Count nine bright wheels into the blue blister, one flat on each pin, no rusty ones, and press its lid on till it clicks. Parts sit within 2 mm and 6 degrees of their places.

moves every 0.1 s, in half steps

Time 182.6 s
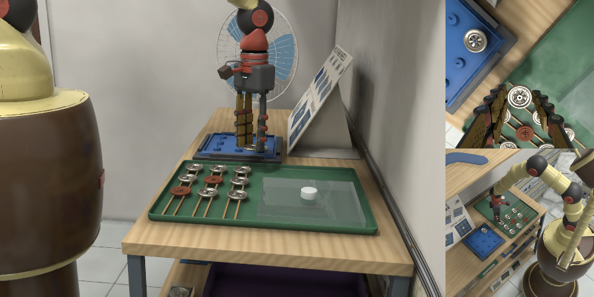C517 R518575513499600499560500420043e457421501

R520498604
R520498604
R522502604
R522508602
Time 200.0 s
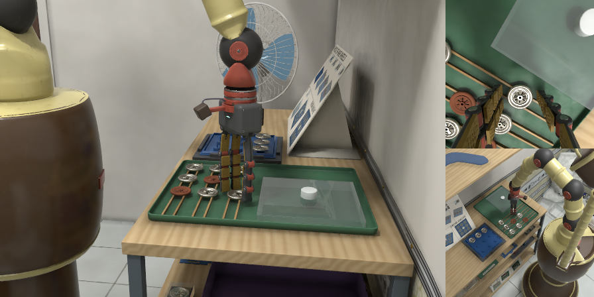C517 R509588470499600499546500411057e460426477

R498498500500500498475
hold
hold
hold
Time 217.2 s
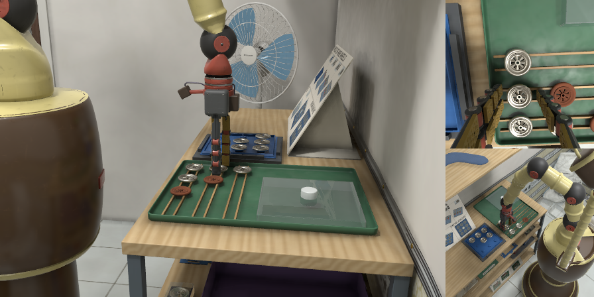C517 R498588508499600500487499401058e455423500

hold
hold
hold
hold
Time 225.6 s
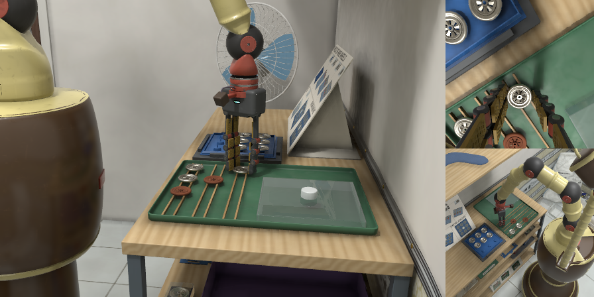C517 R512588507499600500579500439043e461427499

hold
hold
R498496498
R498484498
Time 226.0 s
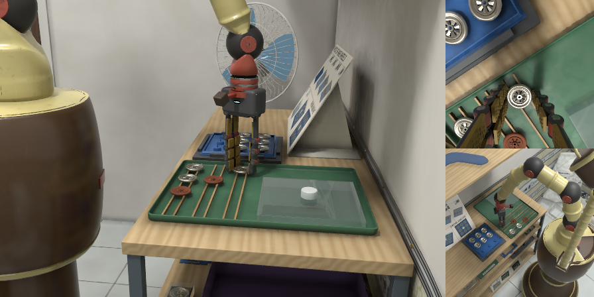C517 R512588507499600500579500439042e461427499

R498468500500502500500
R494446512500506500500
R485438528500510500500
R473446557500514500500
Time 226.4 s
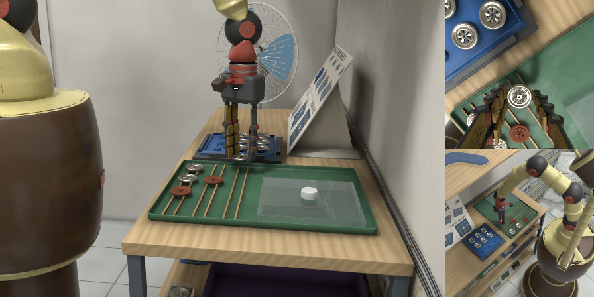C517 R511579510500600499577500436042e455421500

R462466585500516500500
R456488601500518500500
R458500605502518500500
R460512593502518502500
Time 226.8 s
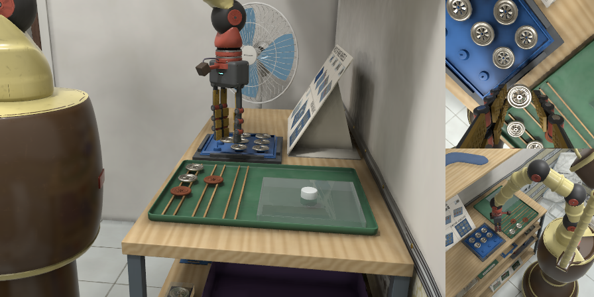C517 R503575529500600498568498427042e449418510

R464516577502516502500
R471516555504512502500
R479512540504508500500
R488508524
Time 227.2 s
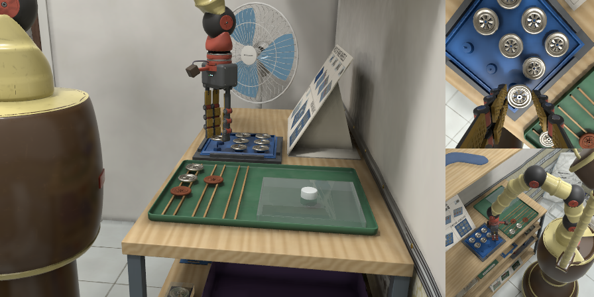C517 R498578542500600499561499421042e448420517

R492504514
R496500506
hold
hold
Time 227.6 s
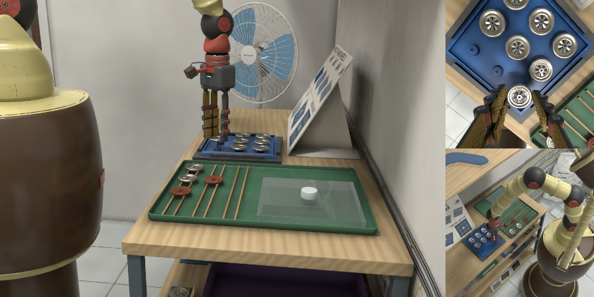C517 R497579544500600499561500421042e448421518

hold
R498506498500502500500
R498514498
R498518498
R500514498
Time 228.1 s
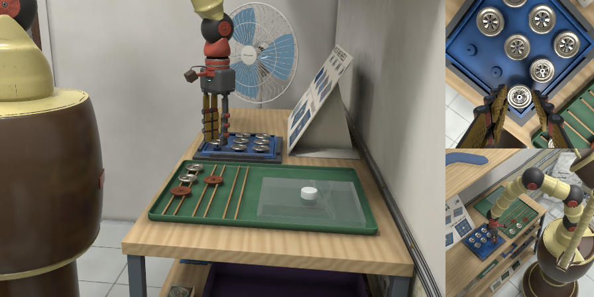C517 R497582544499600499560500420042e450423519

R498512496
R498510498
R498506498
hold
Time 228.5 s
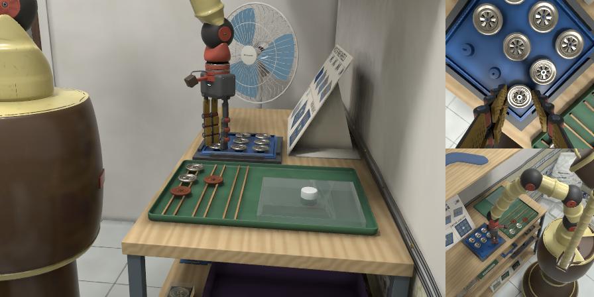C517 R497585544500600499560500420042e451424520

hold
R498498498500500500510
R498498498500500500509
hold
hold
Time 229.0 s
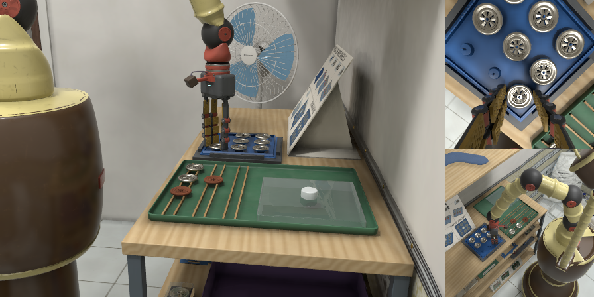C517 R497585544499600499560500420049e451424520

hold
hold
R498488498
R498472496500502500500
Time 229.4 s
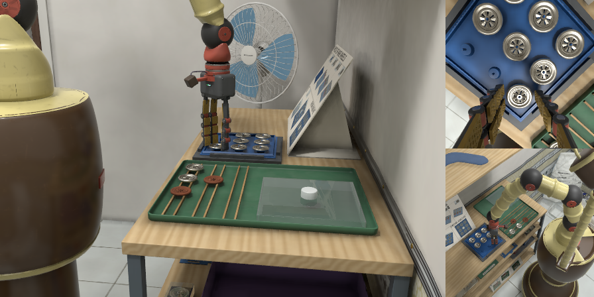C517 R497584544499600499560500420051e451424520

R494458486500508500506
R489450468500516500500
R481456444500526500500
R476472421500532500500
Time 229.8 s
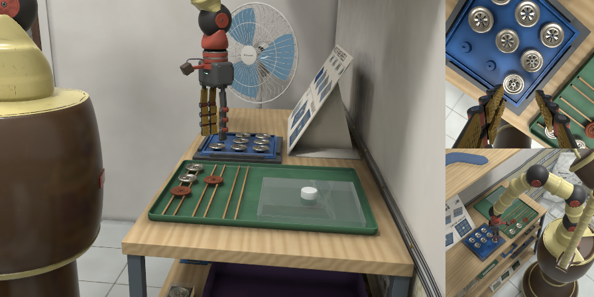C517 R495576538500600499551500414057e445417514

R470488407500534500500
R470496403500534500500
R470498403500534500500
R468502403498534500500
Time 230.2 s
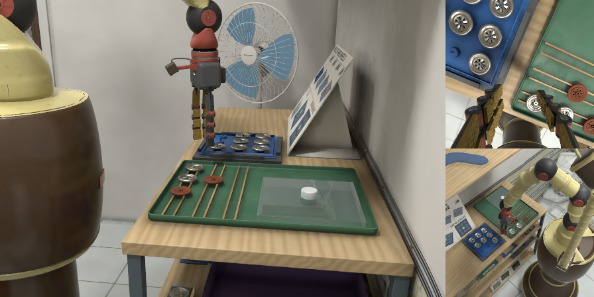C517 R489575519500600500529500404057e441413504

R468506403498534500500
R468512403498534500500
R472514413498532500500
R477514430498526502500
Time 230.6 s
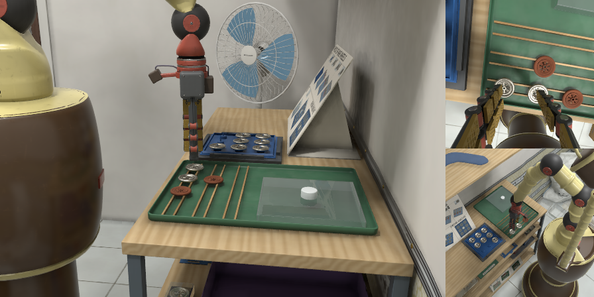C517 R483577500500600501505501400057e440412494

R485510450498518500500
R489508468498512500500
R492504482
hold
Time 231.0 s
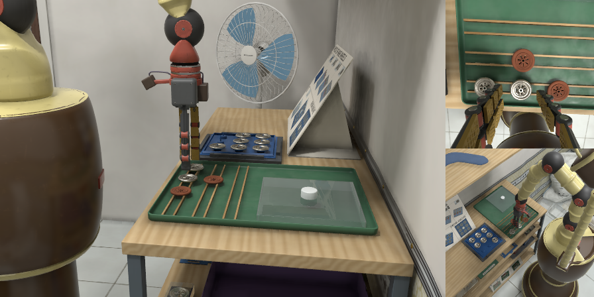C517 R481579493500600500495500400057e441413491

hold
hold
R500514498
R500532498
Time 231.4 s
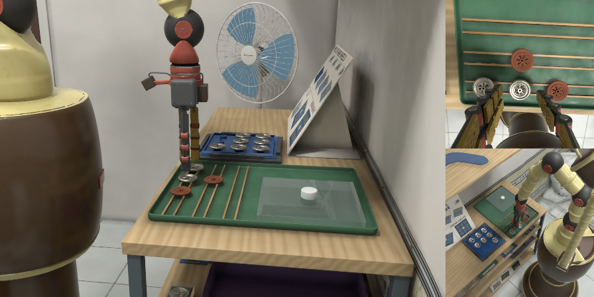C517 R481580493500600500495500400057e442414491

R498536496
R500526498
R498516498
R496510498
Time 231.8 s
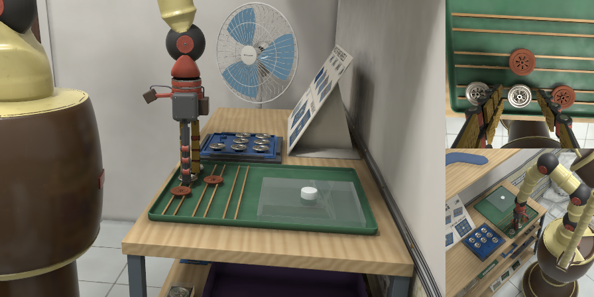C517 R481587493499600500496500400057e447419491

hold
hold
R500498498500500500475
hold
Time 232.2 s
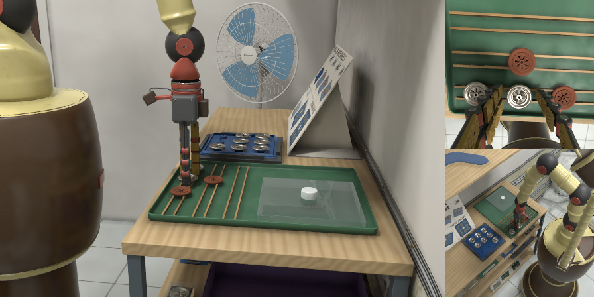C517 R481588492499600500496500400057e448419491

hold
hold
R498498498
hold
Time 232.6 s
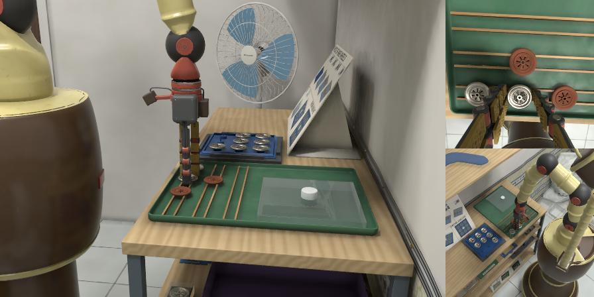C517 R481588493499600500496500400043e448419491

hold
hold
R498496498
R498486498
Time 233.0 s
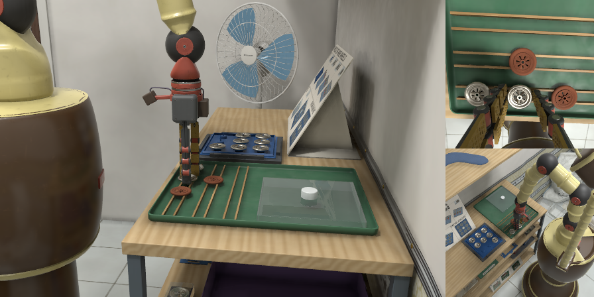C517 R481587493499600500495500400043e448419491

R498472500
R502452510500494500500
R504442524500486500500
R513446552500478500500
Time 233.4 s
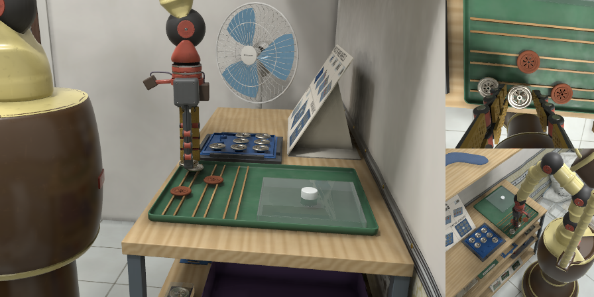C517 R482578496500600499502499400043e441413492

R520464578500474500500
R526482597500472502500
R528494603502472502500
R526498601504472500500
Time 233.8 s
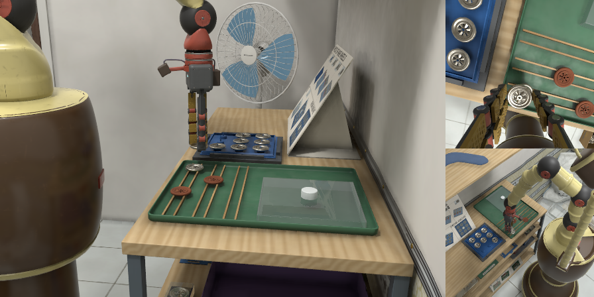C517 R487575516499600498521498402043e440413502

R524498599504470500500
R524496599504470500500
R526498601502472500500
R526504601502472500500
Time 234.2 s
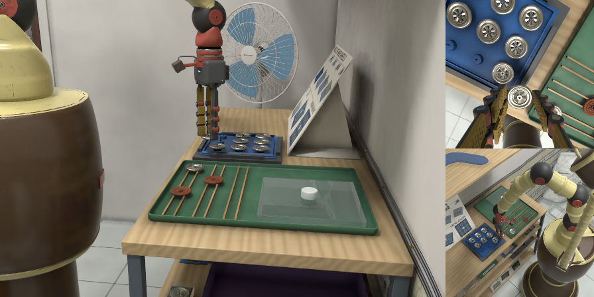C517 R493575536500600498541498409043e443416512

R526508599502472500500
R522512588504474500500
R518514574504478500500
R513512554504484500500
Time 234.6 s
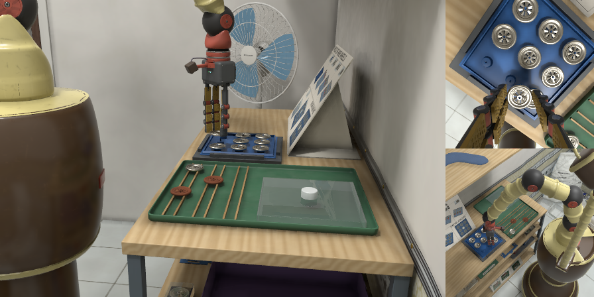C517 R498578554499600499557499418043e447421522

R509508538502488500500
R506504524502492498500
R504502514
hold
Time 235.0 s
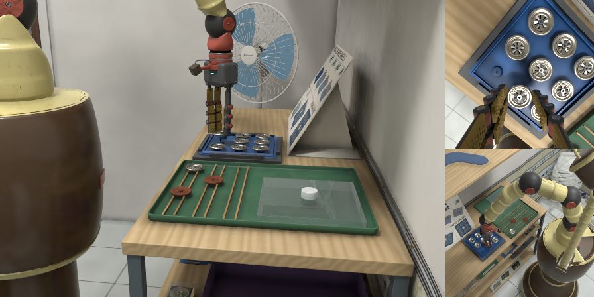C517 R499580559500600499560500420043e449423526

hold
hold
R500506498
R500514498
R498518498
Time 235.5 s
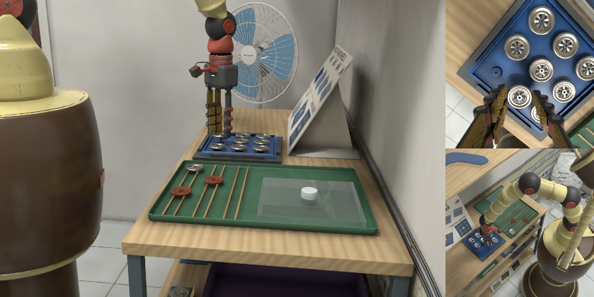C517 R499581559500600499560500420043e450425527

R500512498500500500500
R498510498
R498508498
R498506498
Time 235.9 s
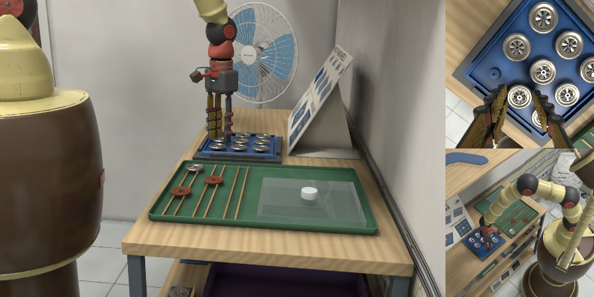C517 R499585559499600499560500420043e452427527

hold
hold
R498500498500500500510
R498500498500500500508
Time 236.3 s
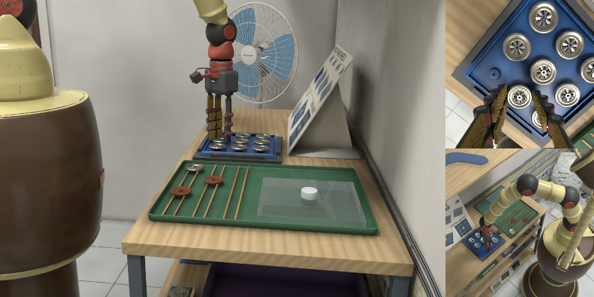C517 R499585559499600499560500420043e452427528

hold
hold
hold
R498496498
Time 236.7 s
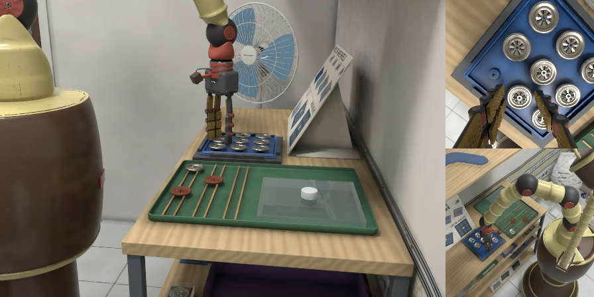C517 R499585559499600499560500420050e452427528

R498488498
R498472496500504500500
R494456486500510500507
R489450468500520500500
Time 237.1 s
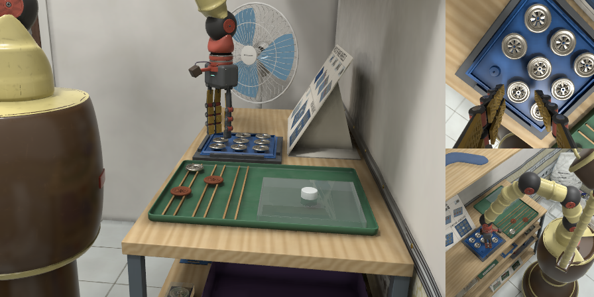C517 R499579557499600499556500417051e450424526

R481458446500528500500
R476474425500534500500
R472488413500538500500
R472496411500538500500
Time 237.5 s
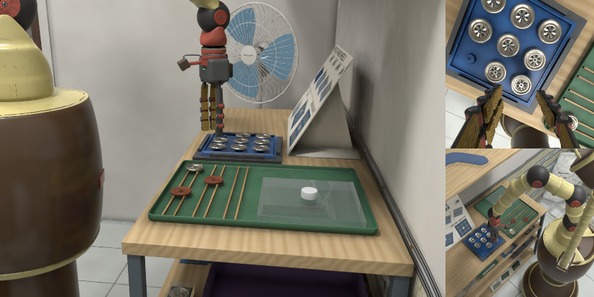C517 R494575542500600500534500406058e445417517

R470500411500538500500
R470502409498538500500
R470504409498538500500
R470512411498538500500
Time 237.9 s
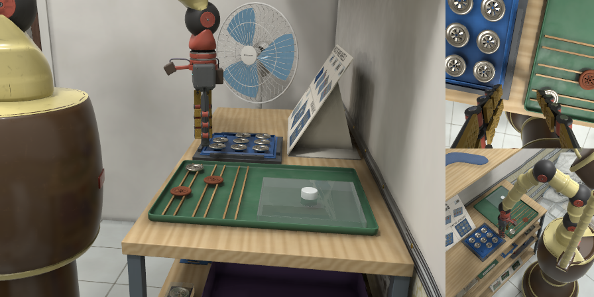C517 R488576524500600500507500400058e442414508

R474516419498534500500
R479514436498528500500
R485510456498520500500
R489506472498512500500
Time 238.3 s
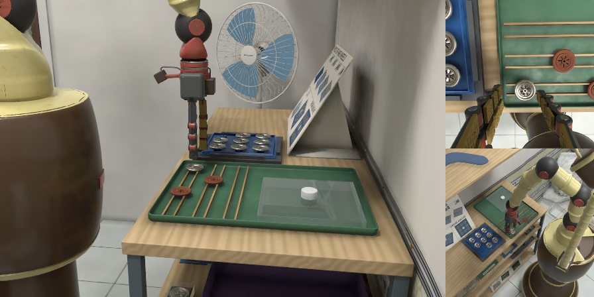C517 R484579512500600500489500401058e442415501

R494502482498506500500
hold
R498498496500502500500
hold
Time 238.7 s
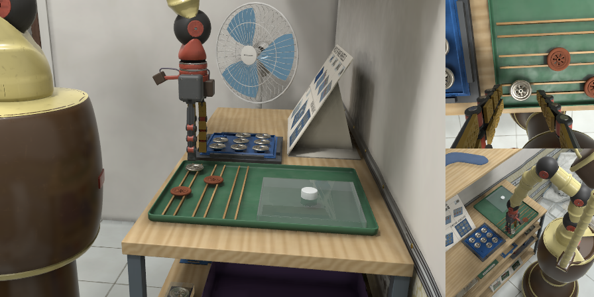C517 R484580511500600500486500401058e443415501

hold
hold
R498512496
R498528496
R498534496
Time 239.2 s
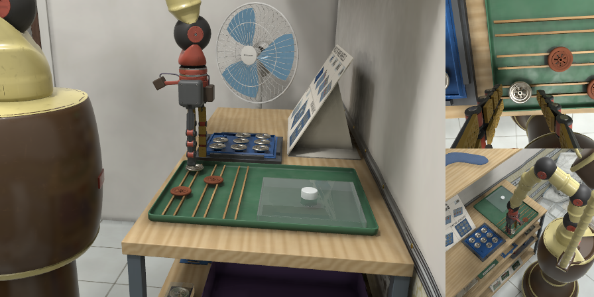C517 R484583510499600500486499401058e445417501

R498526496
R498516496
R498508498
R498502498
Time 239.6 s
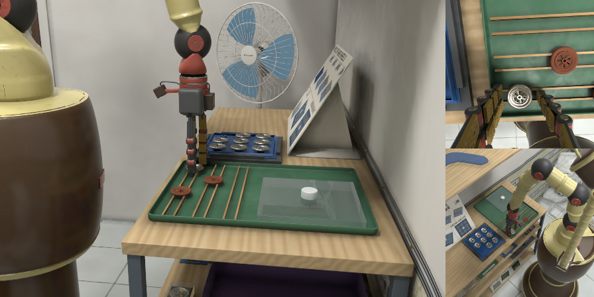C517 R484588510499600500486499401058e448420502

hold
hold
R498496498500500500475
hold
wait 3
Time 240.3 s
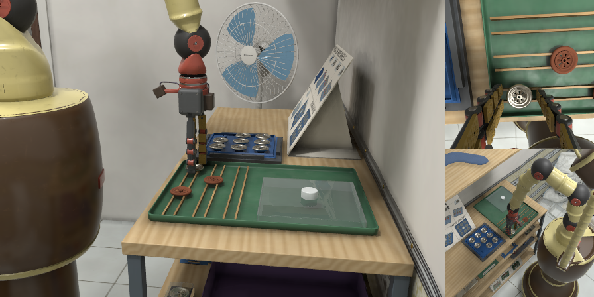C517 R483588510499600499486499401056e448420502

hold
hold
hold
hold
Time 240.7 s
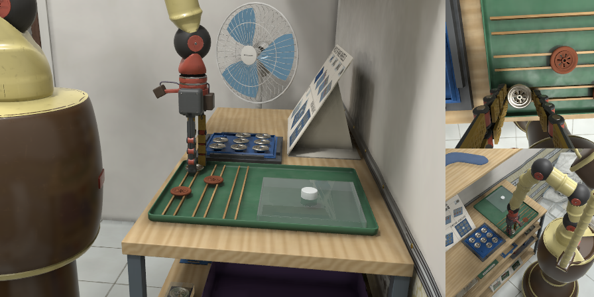C517 R483587510499600499486499401043e448420502

hold
R500496498
R500484498
R500468502500498500500
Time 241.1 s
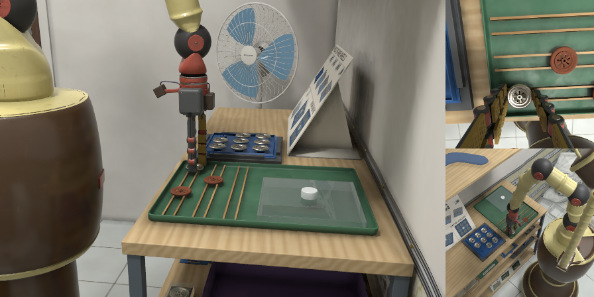C517 R484587510499600499486499401042e448419501

R502448514500490500500
R505438530500480500500
R515448562500472500500
R524468591500466502500
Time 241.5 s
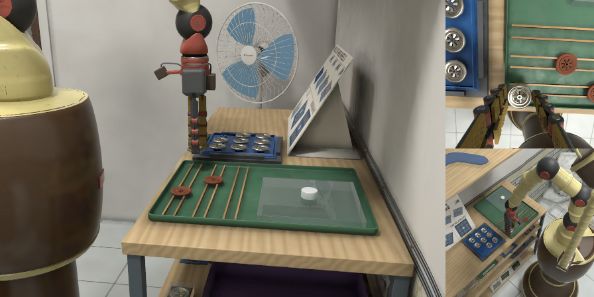C517 R485576517500600499499499400042e441413503

R530486609500462502500
R532494613502462500500
R528498613504462500500
R528498611504462500500
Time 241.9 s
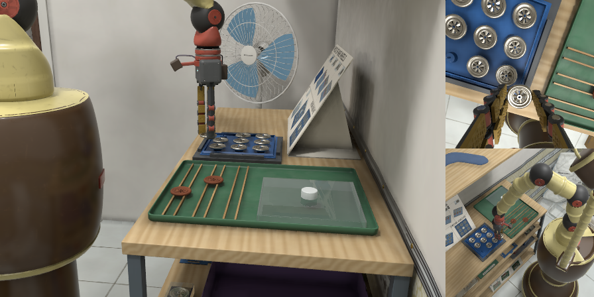C517 R492575539499600498525498403042e443416515

R528500611504462500500
R528506609502464500500
R526512599502466500500
R522516582502470500500
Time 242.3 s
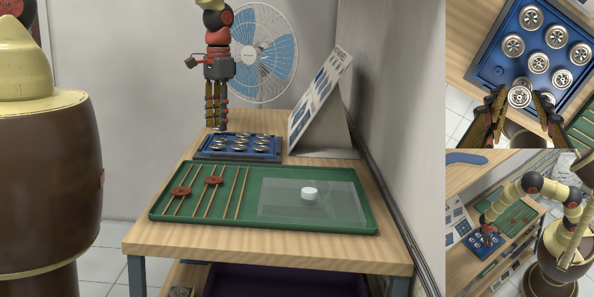C517 R498576562499600498549499413042e447422527

R515514560504478498500
R511510544504484498500
R505506526
R504504516500496500500
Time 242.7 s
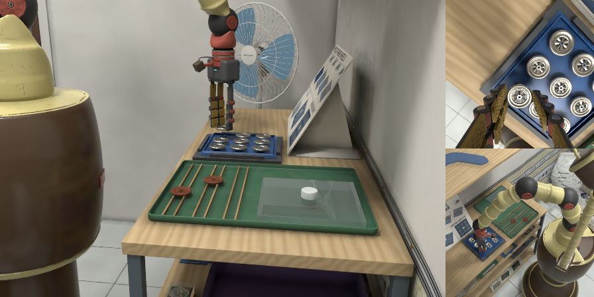C517 R501579572500600499560500420042e450427533

hold
hold
hold
hold
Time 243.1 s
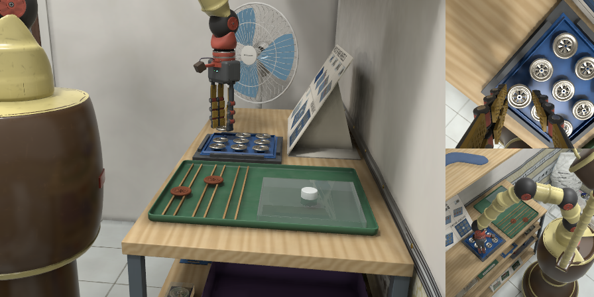C517 R501580573500600499560499420042e450427534

R498504498
R498512498
R498516498
R498514498
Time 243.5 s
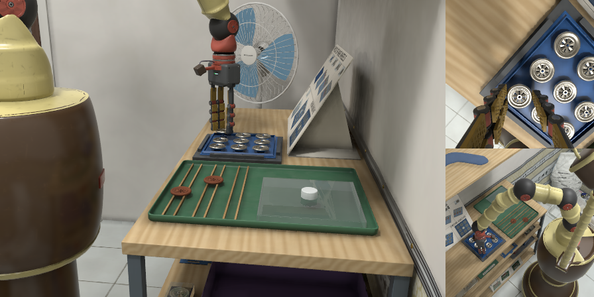C517 R501582573499600499560499420042e451429534

R498510496
R498510498
hold
R498500498
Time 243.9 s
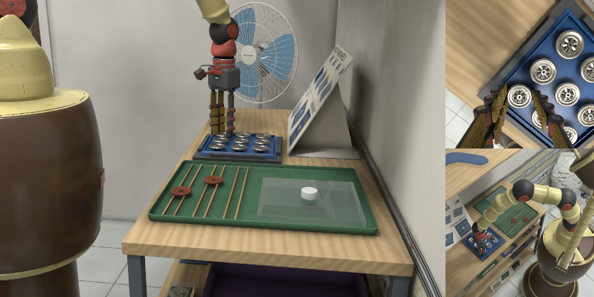C517 R501585573500600499560499420042e452430535

hold
hold
R498498498500500500510
R498498498500500500509
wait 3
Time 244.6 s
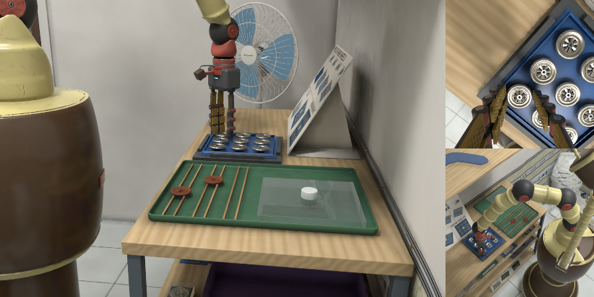C517 R501585573499600499560499420048e452431535

hold
R498486496
R498468496502500498500
R502448488504504496500
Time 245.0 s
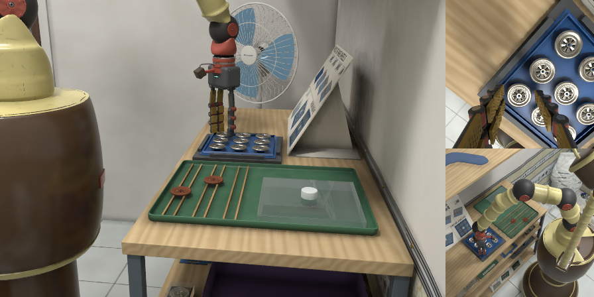C517 R501583573500600499560500420051e451429534

R507434470508508490500
R513436442510510486500
R522452414510512482500
R528470395510514480500
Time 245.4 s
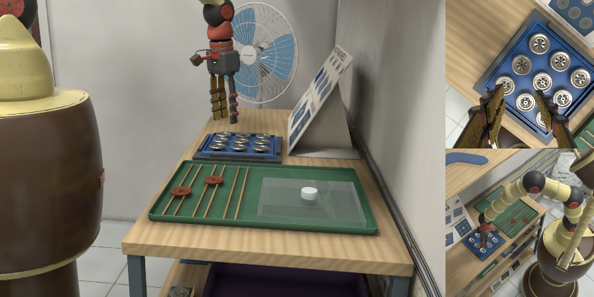C517 R504571562509599506555500416051e444418523

R530484389510516480500
R532488387508516478500
R530490385506516478500
R530490385504516476500
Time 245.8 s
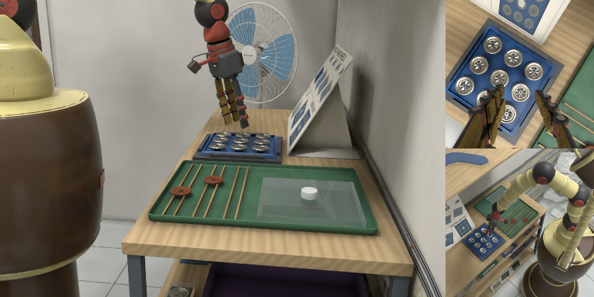C517 R511569539525596511545499411052e441414509

R530490385502516476500
R530490387502514476500
R530490391500514478500
R530490389498514478500
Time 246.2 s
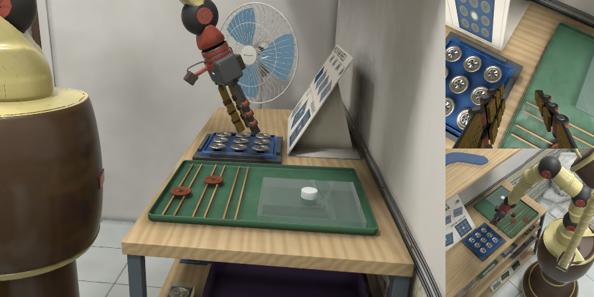C517 R516568518541591510534495406051e439413499

R532488381496516478500
R533488377496518476500
R532490379498516476500
R532490381500516476500
